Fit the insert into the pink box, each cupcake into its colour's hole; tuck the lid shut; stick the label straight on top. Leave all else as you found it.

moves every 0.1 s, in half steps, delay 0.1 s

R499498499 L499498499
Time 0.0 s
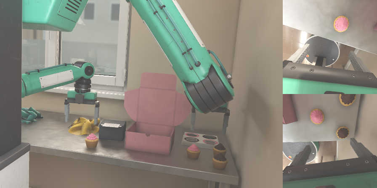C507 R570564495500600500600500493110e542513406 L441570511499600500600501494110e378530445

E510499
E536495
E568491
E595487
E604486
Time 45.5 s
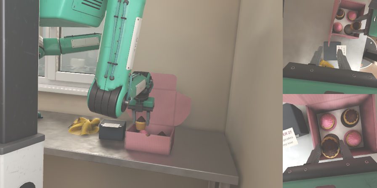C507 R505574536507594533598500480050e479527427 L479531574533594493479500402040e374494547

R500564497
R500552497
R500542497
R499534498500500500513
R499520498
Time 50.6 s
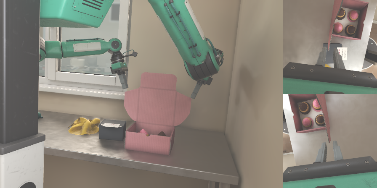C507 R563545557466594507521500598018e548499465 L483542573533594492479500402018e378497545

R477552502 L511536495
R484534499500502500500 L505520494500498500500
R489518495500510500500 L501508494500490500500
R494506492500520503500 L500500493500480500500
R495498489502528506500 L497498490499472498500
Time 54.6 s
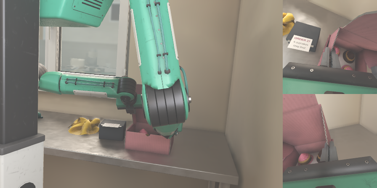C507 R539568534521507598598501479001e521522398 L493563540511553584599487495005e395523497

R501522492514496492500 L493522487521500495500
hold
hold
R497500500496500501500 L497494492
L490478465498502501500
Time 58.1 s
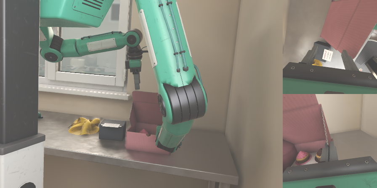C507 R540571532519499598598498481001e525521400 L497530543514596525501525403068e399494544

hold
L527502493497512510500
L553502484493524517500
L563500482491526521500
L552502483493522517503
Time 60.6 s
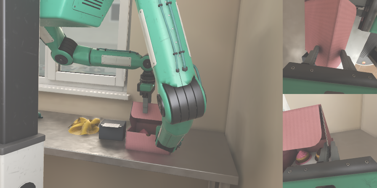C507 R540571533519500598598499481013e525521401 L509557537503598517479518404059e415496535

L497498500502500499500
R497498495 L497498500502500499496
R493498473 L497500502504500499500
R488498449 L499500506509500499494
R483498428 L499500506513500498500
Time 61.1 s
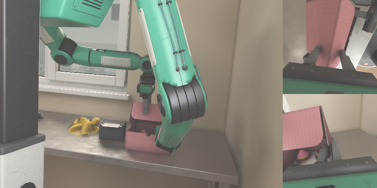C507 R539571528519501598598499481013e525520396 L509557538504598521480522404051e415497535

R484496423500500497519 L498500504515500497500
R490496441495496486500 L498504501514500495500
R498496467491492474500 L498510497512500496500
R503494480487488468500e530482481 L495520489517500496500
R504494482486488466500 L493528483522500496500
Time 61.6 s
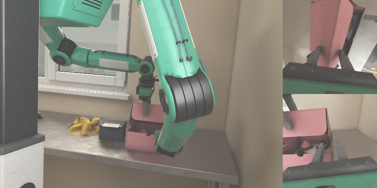C507 R537570515514504599598483487032e527515384 L509559537507594533481534408051e414498534

R502494479486488466500 L492534479525500494500
R501494477487488465500 L492534479527500493504
R502492479487488465500 L493534480525500494500
R502492479487488465500 L494534482519500496505
R504494478486488466500 L496530483513500498500
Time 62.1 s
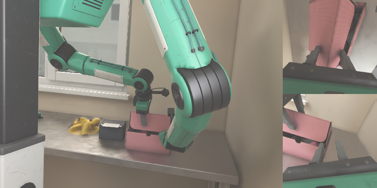C507 R538569510506513599588453501032e531510378 L508569532511584553483554418059e415503528

R505494479486488466500 L494524485506500498519
R504494478486486466500 L494516482496502501500
R504494478486488466500 L493512480485500503514e500500500
R504494478486488466500 L494516477485500503500
R502496479487488465500 L492524479
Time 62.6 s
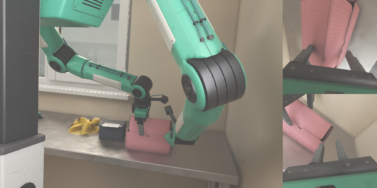C507 R540568504501526597569430518032e535505372 L507574528510586550482551416093e415504526

R504494478487488465500 L493532480
R504494475486488466500 L495534486
R505494477486488466500 L497532492
R505496479486488466500 L497530495
R505494479487488465500 L498524497
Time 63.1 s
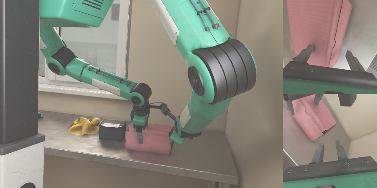C507 R542567498500537593541416534032e536501367 L507583525510587549482550415092e416507522

R505494477487488465500 L496518498
R505494477486488466500 L497514500
R506492478486488466500 L497510500
R505494479488490469500
R504496482490492473500
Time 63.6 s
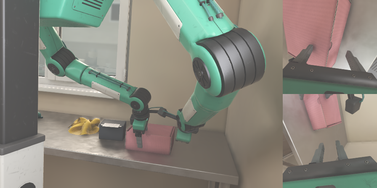C507 R544566493503547588513412546032e537497363 L507586525510586549482551416093e416508520

R503496490494494485500
hold
hold
hold
R460504514 L497464495
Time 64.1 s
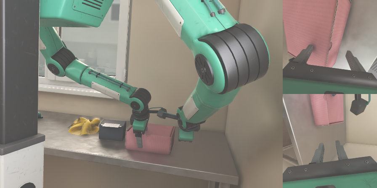C507 R544566492505550586503413550032e538496362 L507586525510586550482551416093e416508520

R425508529 L494426492e487484534
R400506539 L483414504489504495500e468480552
R395504543 L471428521481508491500
R395500546e407552528 L460452541475512489500
R396498547e404548531 L458472547470514485460
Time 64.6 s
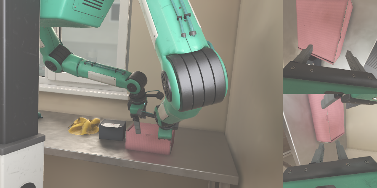C507 R522568501505550586503413550032e518509366 L502569528517591539480542411092e405504532

R400496549e408544536 L455482554467514484460
R400496552e413540543 L454482553467516484460
R403496557 L456478551467516484460
R405496560 L456478551467516484460
R411502564 L454478553468514483472
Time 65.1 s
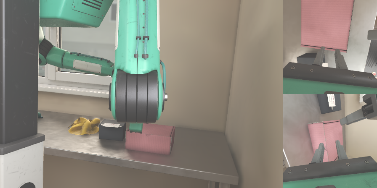C507 R497567516505550586504413550032e495518378 L491564542533594507471518406008e381497544

R417506569 L454480550470514485500
R424516576 L459478546471514487500
R432524580 L467480540473512487500
R448530574 L481488521484506492500
R463528561500500500500
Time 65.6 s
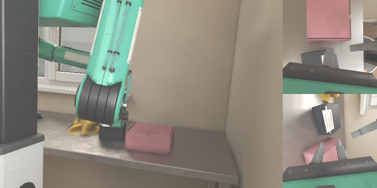C507 R478572536505550586503413550032e477524397 L481560553544588483463500407000e368491549

R480518534
R494506509
hold
hold
hold
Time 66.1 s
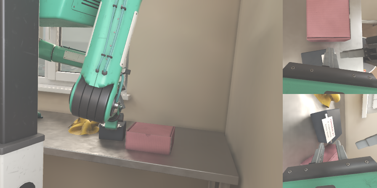C507 R476575540506550586503413550032e474525403 L481560553544588482463500407000e368491549

hold
R503498498
R505498497
hold
hold
hold
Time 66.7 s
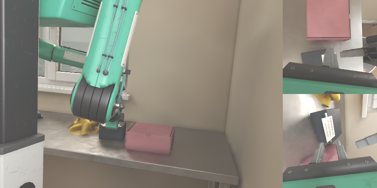C507 R476575540505550586503413550032e474525402 L481560553544588482463500407000e368491549

Re488498504
Re478496504
Re475494503
R498502501507500500492
R501510509519500499500
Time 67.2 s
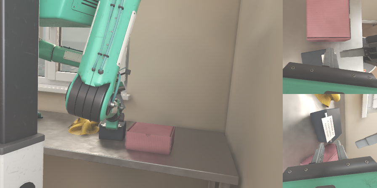C507 R476575540506550587503413550032e470524403 L481560553544588482463500407000e368491549

R503516518530498498500
R504520522538498498500 L502498499
R504518527536498499500
R503514532530500498500
R501508529522500499500e507508547
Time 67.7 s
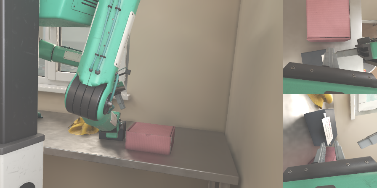C507 R477579545505527596502404527024e470524408 L482560553544588482463500407000e368491549

R499504516e510506527
R501500502
hold
R500498497502500499476
hold
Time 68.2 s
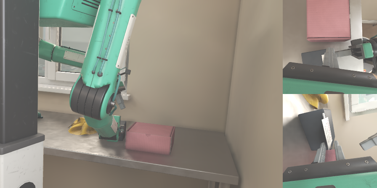C507 R477581549505518598501402518024e471525414 L482560553544588482463500407000e368491549

R502498499500500500500
hold
R500492497
R500484497
R500474493497500500500
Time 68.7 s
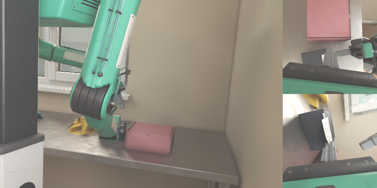C507 R477580549505517598501402517000e471525414 L481560553544588482463500407000e368491549

R502466489493500500500
R501468487491500501500
hold
hold
hold
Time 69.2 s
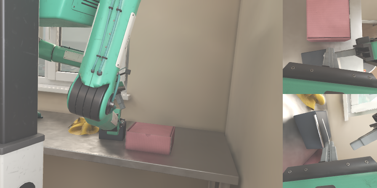C507 R477574547505522597501403522000e471525409 L482560553544588482463500407000e368491549

R500498500
hold
hold
hold
hold
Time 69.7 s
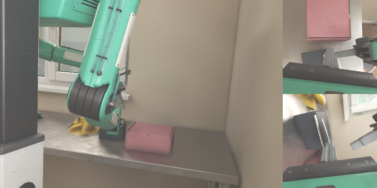C507 R477574548505522597501402522000e471525409 L482560553544588482463500407000e368491549

R531480485497504500500
R565464471496508501500
R591458462494508502500
R599466463494508502500
R607478470494510499500
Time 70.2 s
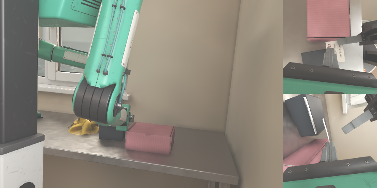C507 R493567541510526596503404526000e479525400 L481560553544588482463500407000e368491549

R608490479494512499500 L506502498
R609504488493510500500 L530512493
R607514495494510502500 L561522489
R593524500490508503500 L586528486
R568528503485506503500 L596530486
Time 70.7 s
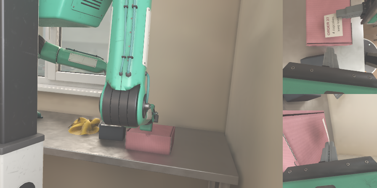C507 R520569539518533593507406532000e495526399 L492564551544588482463500407000e379494547

R537530500475504503500e534502520 L597532485
R509528496469502505500e521502519 L592530484
R495522493467500506500 L581526486
R495518493472500505500 L566522489
R498512497483500504500 L538512495
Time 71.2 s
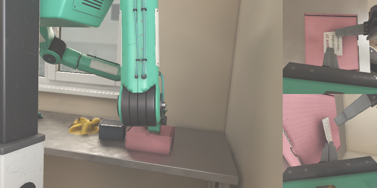C507 R525575539517553583511415552000e501526403 L513572548543588482462499407000e400496542

L513502498
hold
hold
hold
hold
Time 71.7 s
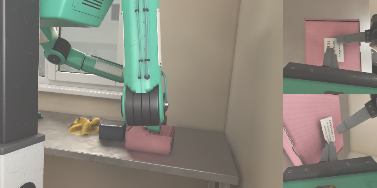C507 R524576539516557580512418556000e503526404 L517573548543588482463500407000e406496540

L506512498
L512526499
L513530498
L508524497
R500494500 L502514496
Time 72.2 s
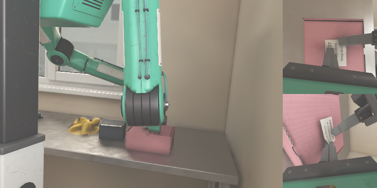C507 R525576539516557580512418556000e503526404 L519578548543588482463500407000e410498537

R498494501500500500513 L498508497
R498494501
hold
hold
R498500497
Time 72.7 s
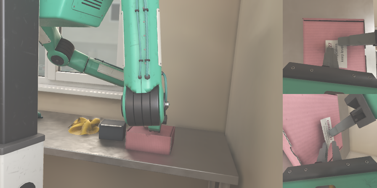C507 R525575539517557580512418556013e504526404 L519578548544588482463500407000e411498536

R495498486
R494496475
R493492463
R496484456 L498506497
R499468440 L498498497e502494506
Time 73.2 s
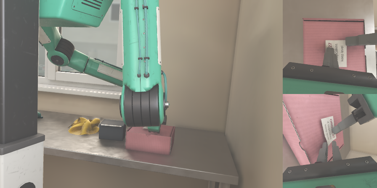C507 R524574532516557580512418556013e503525398 L519578548544588482463500407000e411498536

R503454422500500500540 L494488495
R509448413500500500540 L470488485
R516446412502500499540e514464416 L448494476
R519450423502500499520e516464427 L454510481
R516458437e520468442 L481516491
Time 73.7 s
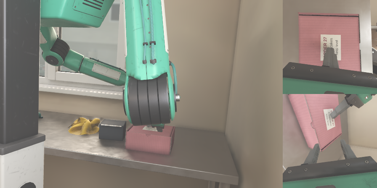C507 R527562512516557580512418556060e506517376 L512578544544588483463500407000e402499539

R512476465e517480468 L497514500
Re507494493 L500508500
R501500502 L500498500
L504488499
L524488495
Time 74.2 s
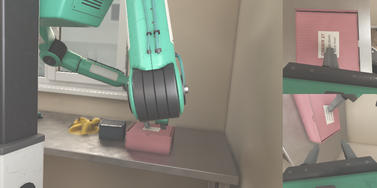C507 R528559508516557580512418556060e509514372 L512578544543588482463500407000e402499539

L542492490
L532506490
L514516495
L497514500
L496508501
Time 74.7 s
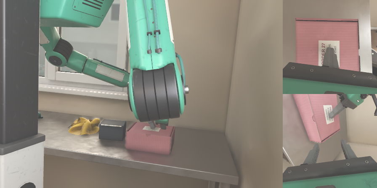C507 R528559507516557581512418556060e508514372 L519578543544588482463500407000e409498536

L496498501
L499488498
L520488493
L539494489
L532508490
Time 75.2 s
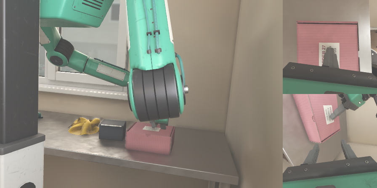C507 R528559507516557580512418556060e508514372 L521577543543588482463500407000e410498537

L512516496
L497514500
L497508500
L497500500
L496492498501500502538
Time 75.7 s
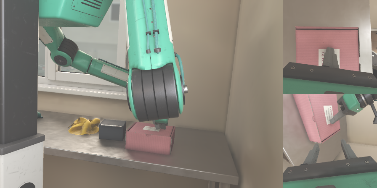C507 R528559507516557580512418556060e508514372 L525578542544588482463500407000e415498534

L496488498503500500500
L496486498504500499500
hold
L497500500502500499500
L497512500
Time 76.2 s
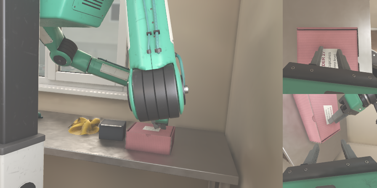C507 R528559507516557580512418556060e508514372 L525577542544589484463502407038e414498535

L499520498
L497514500496500501500
L499506498493500500500
L499498498496500501500e506494505
L494490499501500502500
